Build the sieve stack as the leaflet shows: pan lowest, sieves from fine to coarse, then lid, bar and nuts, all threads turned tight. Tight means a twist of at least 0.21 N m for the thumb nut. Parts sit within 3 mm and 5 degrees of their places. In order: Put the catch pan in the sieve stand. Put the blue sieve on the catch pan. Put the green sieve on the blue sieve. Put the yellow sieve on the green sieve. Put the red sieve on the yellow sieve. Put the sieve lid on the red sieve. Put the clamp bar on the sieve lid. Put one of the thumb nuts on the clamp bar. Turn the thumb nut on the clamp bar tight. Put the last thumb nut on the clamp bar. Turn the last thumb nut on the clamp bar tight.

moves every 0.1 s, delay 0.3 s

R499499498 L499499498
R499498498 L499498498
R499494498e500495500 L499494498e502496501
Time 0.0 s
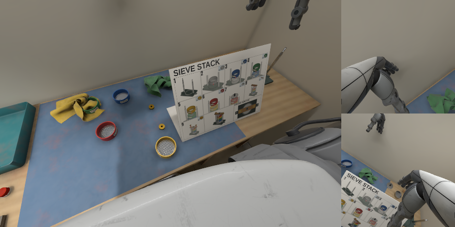C557 R559527343500600500467500594104t509490633i525612635m507613635r489613631e639519296 L462525390500600500533500406104t509510633i525388635m506387635r489387631e410508308 E481556

R500489498e500490500 L499489498e502491501
R500484498e500485500 L500484498e502486501
R499481498e500481500 L500481498e502483501
R499476499e499477500 L499476499e503479501
R499472499e499474499 L499472499e504477501
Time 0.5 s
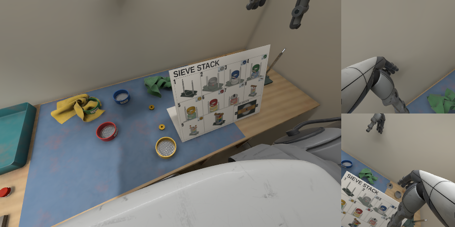C557 R559527343500600500467500594104t509490633i525612635m507613635r489613631e639518296 L462525390500600500533500406104t509510633i525388635m506387635r489387631e410507308 E481556

R499473498e499474499 L499473498e503477501
R499476498e500477500 L499476498e502478501
R500478498e500479500 L499478498e501479501
R500478499e500479500 L499478498e502479501
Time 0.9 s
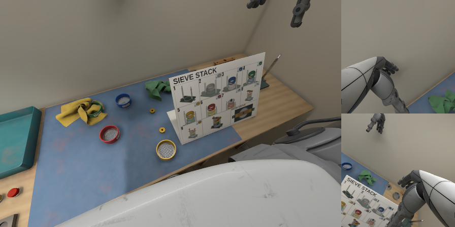C557 R559525343500600500467500594104t509490633i525612635m507613635r489613631e639516296 L462523390500600500533500406104t509510633i525388635m507387635r489387631e410506308 E481556

R500477499e500478500 L500477498e502479501
R499476498e500477500 L499476498e502478501
R499477498e500477500 L499477498e502479501
R499477498e500478500 L499477498e502479501
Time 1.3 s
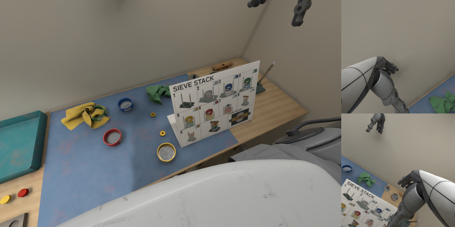C557 R559526343500600500467500594104t509490633i525612635m507613635r489613631e639518296 L462524390500600500533500406104t509510633i525388635m506387635r489387631e410507308 E481556

R499478498e500478500 L499478498e502479501
R499477498e500477500 L499477499e502478501
R499476498e500477500 L499476498e502478501
R499477498e500478500 L500477498e502479501
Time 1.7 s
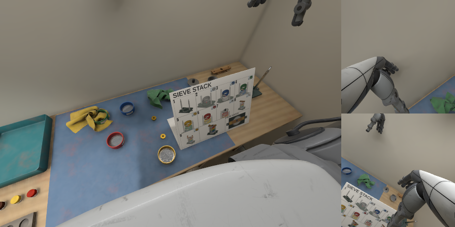C557 R559525343500600500467500594104t509490633i525612635m507613635r489613631e639517296 L462523390500600500533500406104t509510633i525388635m506387635r489387631e410506308 E481556

R499477498e500478500 L500477498e502480501
R500477498e500478500 L499477498e502479501
R500477498e500478500 L499477498e502479501
R499478498e500478500 L499478498e502479501
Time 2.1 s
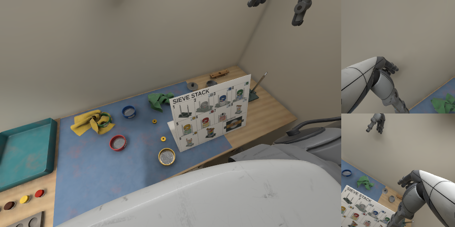C557 R559526343500600500467500594104t509490633i525612635m507613635r489613631e639517296 L462523390500600500533500406104t509510633i525388635m506387635r489387631e410506308 E481556

R499477498e500477500 L499477498e502479501
R499477498e500477500 L499477498e502479501
R499477498e500477500 L499477498e502479501
R499477498e500478500 L499477498e502479501
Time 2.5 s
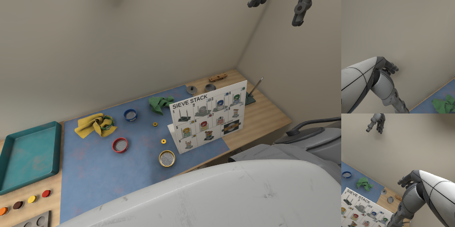C557 R559526343500600500467500594104t509490633i525612635m507613635r489613631e639518296 L462523390500600500533500406104t509510633i525388635m507387635r489387631e410507308 E481556

R499477498e500478500 L499477498e502479501
R499480498e500480501 L499480498e501480501
R499484498e501484501 L499484498e500483502
R500489498e501489501 L499489498e501489502
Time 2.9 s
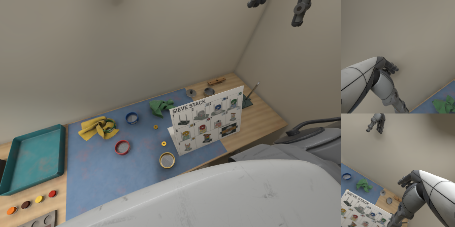C557 R559526343500600500467500594104t509490633i525612635m507613635r489613631e639517296 L462524390500600500533500406104t509510633i525388635m506387635r489387631e410506308 E481556

hold
R499498498
hold
hold
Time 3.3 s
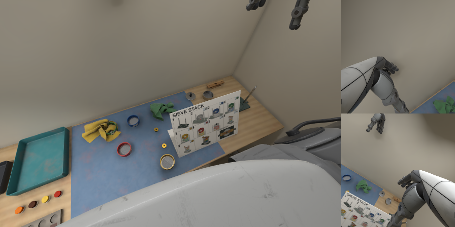C557 R559528343500600500467500594104t509490633i525612635m507613635r489613631e639520296 L462525390500600500533500406104t509510633i525388635m506387635r489387631e409508308 E481556

hold
B499499502
B497496510
B493491522
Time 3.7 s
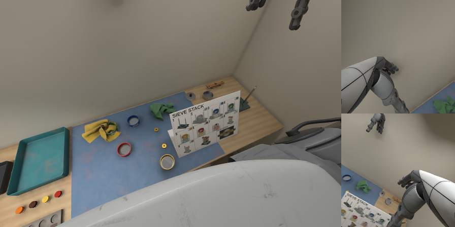C557 R559527343500600500467500594104t509490633i525612635m507613635r489613631e639519296 L462525390500600500533500406104t509510633i525388635m506387635r489387631e409508308 E481556

B488486536
B484481549
B481476560
B478472569
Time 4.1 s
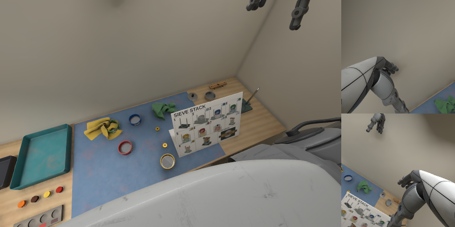C557 R559527342500600500467500594104t509490633i525612635m507613635r489613631e640520295 L462525390500600500533500406104t509510633i525388635m507387635r489387631e410508308 E481556

B476470575
B476469579
R499499499 B476468580
B476468579
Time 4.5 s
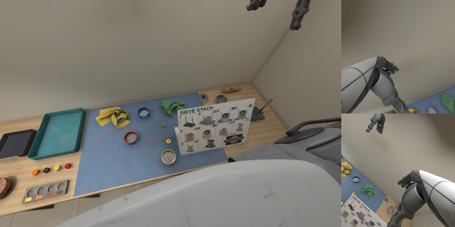C557 R559527343500600500467500594104t509490633i525612635m507613635r489613631e639520296 L462525390500600500533500406104t509510633i525388635m506387635r489387631e410508308 E481556

B476470575
B478473569
B481476560
B485480550
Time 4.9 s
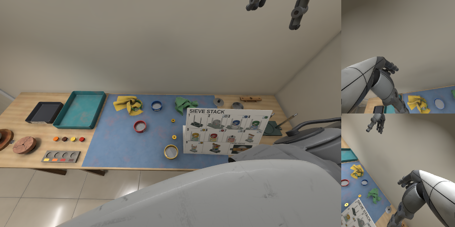C557 R559527343500600499467501594104t509490633i525612635m507613635r489613631e639519296 L462525390500600500533500406104t509510633i525388635m506387635r489387631e409508308 E481556

B488485537
B492491523
B497497510
hold
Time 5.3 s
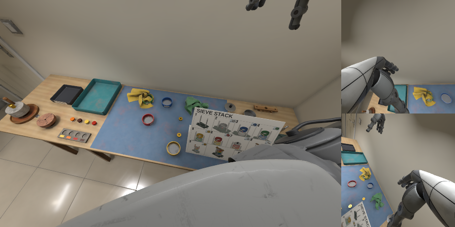C557 R559527343500600500467500594104t509490633i525612635m507613635r489613631e639519296 L462525391500600500533500406104t509510633i525388635m506387635r489387631e409508309 E481556

hold
hold
hold
hold
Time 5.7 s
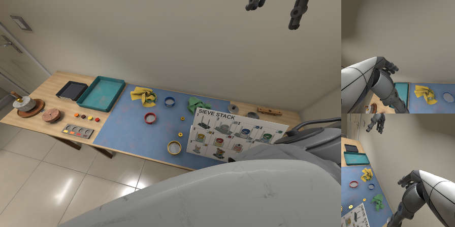C557 R559527343500600500467500594104t509490633i525612635m507613635r489613631e639519296 L462525390500600500533500406104t509510633i525388635m506387635r489387631e409508308 E481556

hold
hold
hold
hold
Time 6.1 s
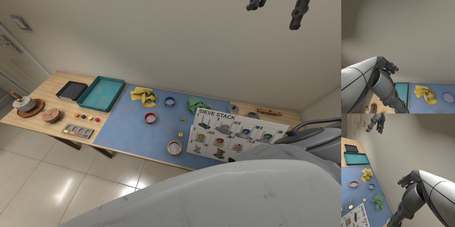C557 R559527343500600500467500594104t509490633i525612635m507613635r489613631e639519296 L462525390500600500533500406104t509510633i525388635m506387635r489387631e409508308 E481556

hold
E490498
E465493
E434487
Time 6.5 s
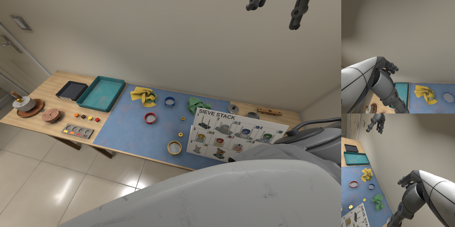C557 R559527343500600500467500594104t509490633i525612635m507613635r489613631e639519296 L462525390500600500533500406104t509510633i525388635m506387635r489387631e410508308 E481556

E413483
E413484
E437488
hold
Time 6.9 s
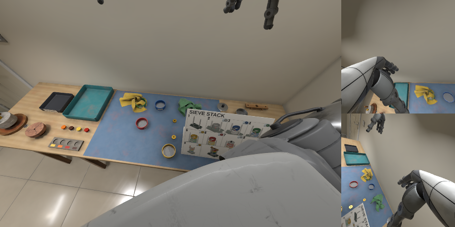C554 R536528352500600500449500586104t509490633i525612635m507613635r489613631e624520322 L432526379500600500551500414104t509510633i525388635m506387635r489387631e397509287 E469554

hold
hold
hold
hold
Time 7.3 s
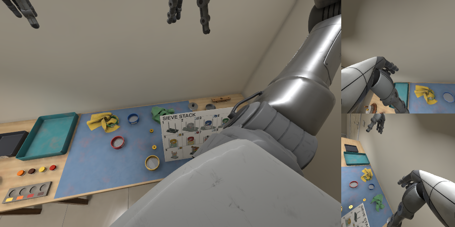C552 R511528356500600500431500573104t509490633i525612635m507613635r489613631e603520345 L402526360500600500569500427104t509510633i525388635m506387635r489387631e388509263 E457552

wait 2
R499500497499500501500
R495503494496499504500
R488507490491498508500
R482511485485497513500
R477512479478496518500e504528505
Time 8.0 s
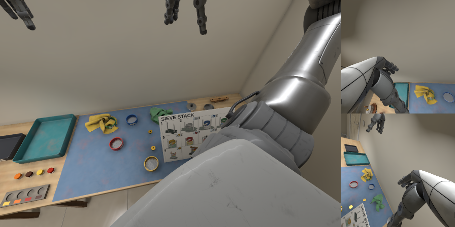C552 R510529356500600499431500572104t509490633i525612635m507613635r489613631e602521346 L402526359500600500569500427104t509510633i525388635m506387635r489387631e388509263 E457552

R474509474471497523500e505537505
R473502471464499527500e507546504
R475492472456502531500e508554501
R480481479448505534500e510561495
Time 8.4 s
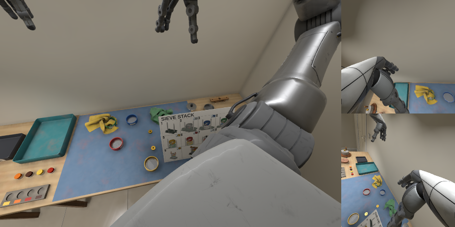C552 R501533348481595474427504569104t509490633i525612635m506613635r489613631e604532348 L402526359500600500569500428104t509510633i525388635m506387635r489387631e388509263 E457552

R489469493441509536500e510568489
R501463512435512536500e511572481
R515464537429514536500e513571471
R530474562425517535500e513570462
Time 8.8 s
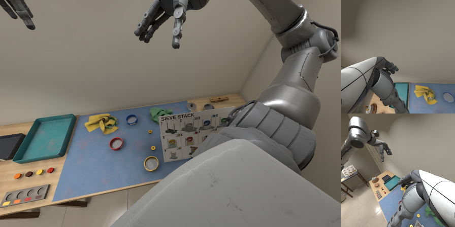C552 R490526337446546429426515566104t509490633i525612635m506613635r489613631e607554347 L402526359500600500569500427104t509510633i525388635m506387635r489387631e388509263 E457552

R545494584421519534500e513568453
R558522596420520533500e511563445
R569554598420521532500e509557439
R576583589422522531500
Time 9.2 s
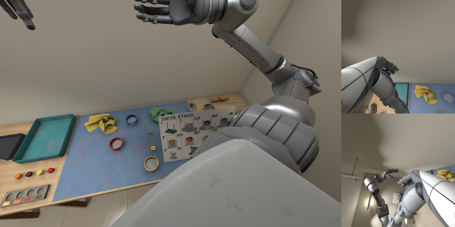C552 R497510356434446448426541553104t509490633i525612635m506613635r489613631e613581333 L402526359500600500569500427104t509510633i525388635m506387635r489387631e388509263 E457552

R577608569426522529500
R574623545431522527500e503533434
R568627520436522525500e499527437
R558624498442520522500e497520442
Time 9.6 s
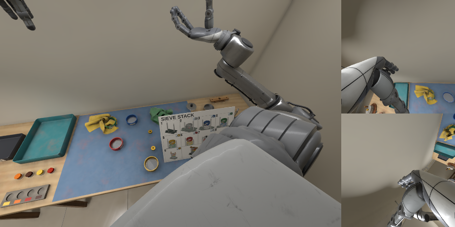C552 R522528395461416536417550526104t509490633i525612635m506613635r489613631e616598314 L402526359500600500569500427104t509510633i525388635m506387635r489387631e387509263 E457552

R548611482450518519500e497513449
R537593472458516515500e497509458
R527574469466513512500e497506467
R518553473475510509500e497503477
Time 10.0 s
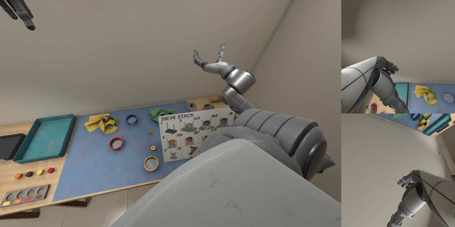C552 R554586408506481598407533512104t509490633i525612635m506613635r489613631e616610282 L402526359500600500569500427104t509510633i525388635m506387635r489387631e387509263 E457552

R511533481484507505500e498501487
R505514490492503502500e499500496
Re500500501
hold
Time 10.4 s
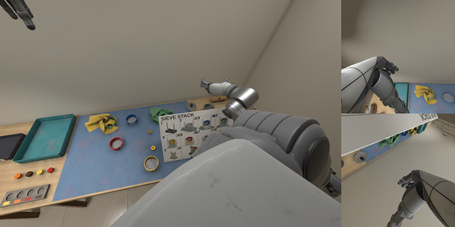C552 R564616398522525595404524516104t509490633i525612635m506613635r489613631e615611270 L402526360500600500569500428104t509510633i525388635m506387635r489387631e388509263 E457552

hold
hold
hold
hold
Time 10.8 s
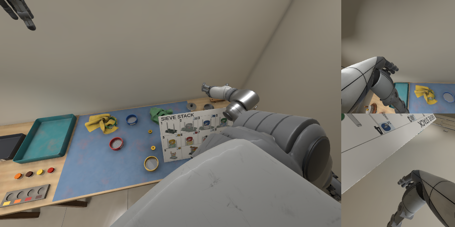C552 R565618396523529593404524516104t509490633i525612635m506613635r489613631e615611270 L402527360500600500569500427104t509510633i525388635m506387635r489387631e388509263 E457552

R500497497
hold
hold
hold
R501501502497498501500t500503501i500497501m500497500r500497500
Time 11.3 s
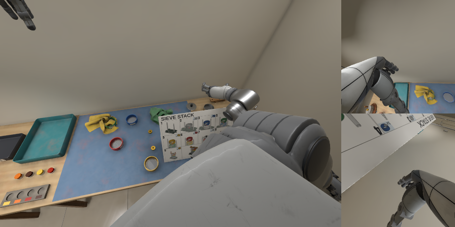C552 R565618396523529593404524516104t509490633i525612635m506613635r489613631e615611270 L402526360500600500569500427104t509510633i525388635m506387635r489387631e388509263 E457552

R502503505493496503500t501505501i500495501m500495500r500495500
R505508510488497504500i500496500m500495500r500495500
R507514512485499505500t501504500i500497500m500495500r500495500
R508516513483500505500t500501500i500501500m500499500
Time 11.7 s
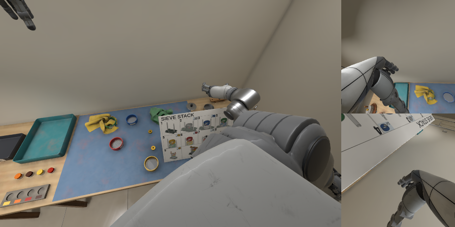C552 R566618397521532593404524514103t509492634i525610635m506611635r489611631e617610271 L402526360500600500569500427104t509510633i525388635m506387635r489387631e388509263 E457552

R509518513482500505500t500511501i500495501m500497500
R510519512482500505500t500501500i500497500m500499500
R510520511482500505500t500504500i500498500m500498500
R510521511481500504500t499496499i500503499m501500500
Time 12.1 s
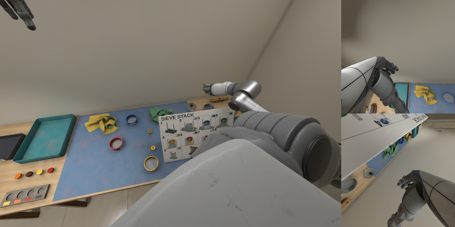C552 R568627402516555582402519507091t510499635i525606636m506606635r489605631e627594285 L402526360500600500569500427104t509510633i525388635m506387635r489387631e387509263 E457552

R510522511481501504500i500501499m501500500e503470538
R509524510481501504500m500501500e498478537
R508525510481500504500m499500500
R508527510481500504500
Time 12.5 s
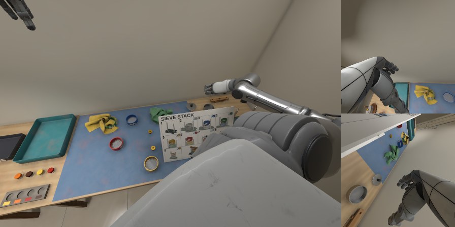C552 R572637407512575565401514503090t510499634i525605636m507605635r489605631e630580299 L402526359500600500569500427104t509510633i525388635m506387635r489387631e387509263 E457552

R508528510482500504500
R506531509481500504500
R505533508481499503500
R503535509481499503500
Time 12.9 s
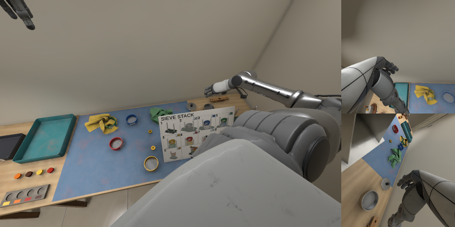C552 R576649411508590543400508500090t510498634i525605635m506605635r489605631e626576313 L402526359500600500569500427104t509510633i525388635m506387635r489387631e387509263 E457552

R501538509482499503500
R499540508482499503500
R497539507484499502500
R496530505489499501500
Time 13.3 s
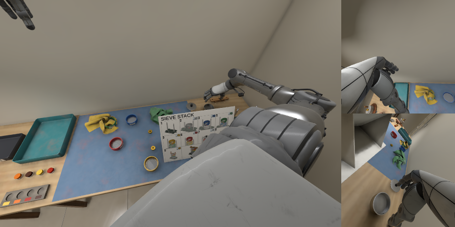C552 R577665414502598518400503497090t510498634i525605635m506605635r489605631e614585328 L402526359500600500569500427104t509510633i525388635m506387635r489387631e387509263 E457552

R496520501493499500500
R499509499
R500502498
hold
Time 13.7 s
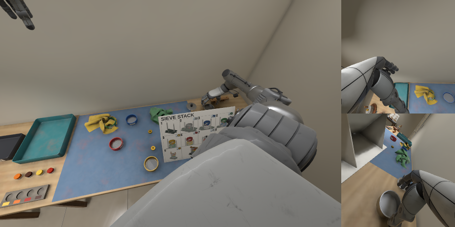C552 R576678415499600501400499495090t510498634i525605635m506605635r489605631e598593340 L402526359500600500569500427104t509510633i525388635m507387635r489387631e387509262 E457552

hold
R500504498
R500510498
R500515498500500499500
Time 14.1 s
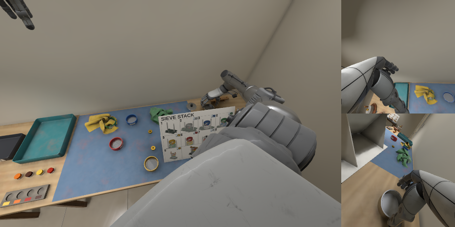C552 R576679416500600500400500495090t510498634i525605635m506605635r489605631e597594341 L402526359500600500569500428104t509510633i525388635m506387635r489387631e387509263 E457552

R500515499t500501500i500497500m500498500r500498500
R500513498t501504500i500494500m500495500r500495500
R499508498i500494500m500495500r500495500
R500504497t501504500i500494500m500495500r500495500
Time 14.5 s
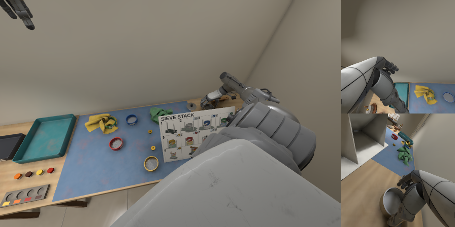C552 R576685416500600500400500495090t510498634i525604635m506604635r489605631e592597343 L402526359500600500569500427104t509510633i525388635m506387635r489387631e387509262 E457552

Rt501504500i500494500m500495500r500495500
R500498498t501504500i500494500m500495500r500495500
Rt500499500i500499500m500495500r500495500
Rt500506501i500497501m500499500r500494500
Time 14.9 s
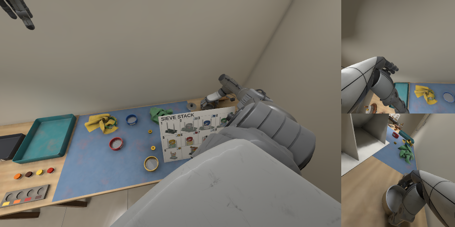C552 R576688416500600500400500495078t511503634i525596635m506598635r489598631e590598344 L402526359500600500569500427104t509510633i525388635m506387635r489387631e387509262 E457552

Rt501516501i500492501m500498500r500496500
Rt501524500i499488500m500496500
Rt501524499i499487499m500494499
Rt501522499i499486499
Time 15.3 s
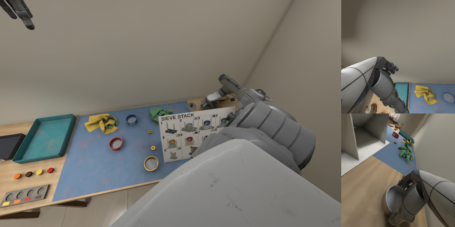C552 R576688416500600500400500495076t511503634i525595636m506596635r489591631e590598344 L402526359500600500569500428104t509510633i525388635m506387635r489387631e387509262 E457552

R500493498500501500500t501521499
R500487498500503500500t501521499
R504479497501510500500t501521499
R508475495502518500500t501521499
R517474492502526500500t501521499e545482466
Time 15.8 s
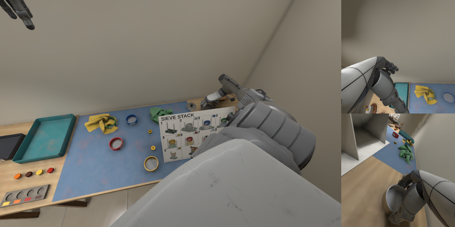C552 R576687416501600500400501496074t511505634i525595635m506596635r489591631e592597342 L402526359500600500569500427104t509510633i525388635m506387635r489387631e387509262 E457552

R524476489503531500500t501521499e546477463
R531481487503533499500t500521499i498485500
R534486486503534499500t500521499
R538491484503534499500t500520499
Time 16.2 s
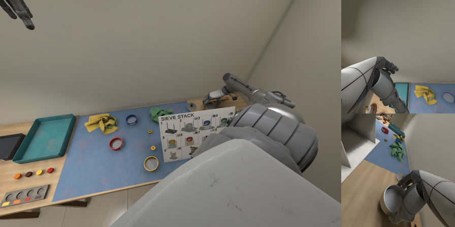C552 R581678414502600501403502524073t511506634i526596635m506595635r489591631e611590329 L402526359500600500569500427104t509510633i525388635m506387635r489387631e387509262 E457552

R541494481503534498500t500520499
R543497478503534498500t500520499m501496500
R542501474502533500500t500520499e517498460
R540505467501531502500t500520499e510524447
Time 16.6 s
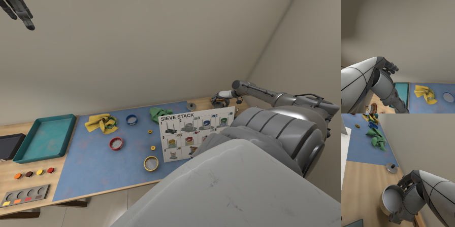C552 R595673409505600503425502566073t511506634i525596635m506595635r489591631e625579315 L401526359500600500569500428104t509510633i525388635m506387635r489387631e387509263 E457552

R539509461500530502500t500520499
R533513459500525503500t500520499
R524515460501520504500t500520499
R514515469501514504500t500520499
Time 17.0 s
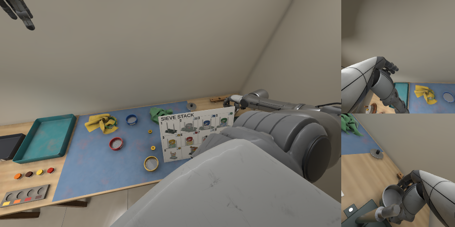C552 R612674398506600501461501592073t511506634i525596635m506595635r489591631e630583295 L401526359500600500569500427104t509510633i525388635m506387635r489387631e387509263 E457552

R506512480500508502500t500520499
R502507490500504501500t500520499
Rt500520499
Rt500520499
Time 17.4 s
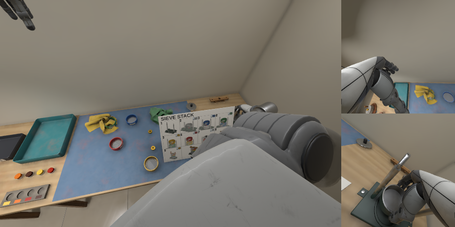C552 R620679386501600501485500599073t511506634i525596635m506595635r489591631e628592281 L401526360500600500569500428104t509510633i525388635m507387635r489387631e387509263 E457552

Rt500520499
R501499499t500520499
R503500499499499503500t500520499
R506501500499500506500t500520499
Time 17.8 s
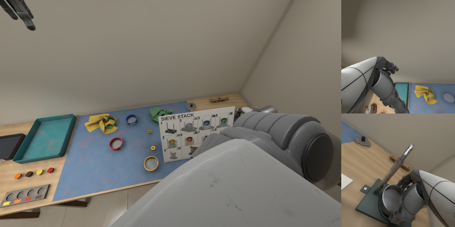C552 R620682383500600500488500599073t511506634i525596635m506595635r489591631e627594278 L401527360500600500569500427104t509510633i525388635m506387635r489387631e387509263 E457552

R507503501500500507500t500520499
R505504501500500505500t500520499
R503504499t500520499
R501504499t500515500i499488500m500497500
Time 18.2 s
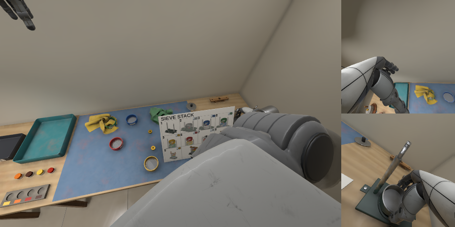C552 R622682384496600499488500599073t511506634i525596635m506595635r489591631e628591281 L401526360500600500569500427104t509510633i525388635m506387635r489387631e387509263 E457552

R500504498t500505500i499496500m500499500
Rt500501500i500501500m500501500
Rt500500501i500501500r500501500
Rt500499500i500501500m500501500r500502500
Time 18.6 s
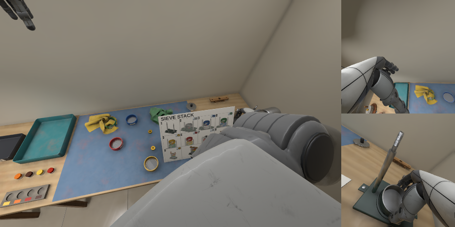C552 R623684384492600500488499599074t511505634i526596635m506594635r489591631e629588285 L401526360500600500569500427104t509510633i525388635m506387635r489387631e387509263 E457552

Ri500501500m500502500
Rt500498500i500503500m500504500r500504500
Rt499495500i500505500m500507500r500507500
Rr500510500
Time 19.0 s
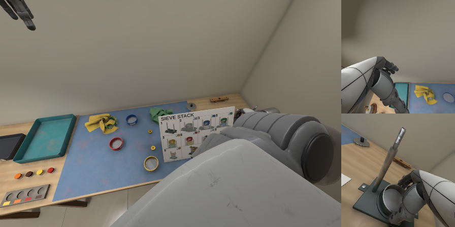C552 R623685384492600499488500599077t511503634i526598635m506596635r489592631e629589284 L401527360500600500569500427104t509510633i525388635m506387635r489387631e387509263 E457552

Rt500498499r500508500
Ri499501500
hold
hold
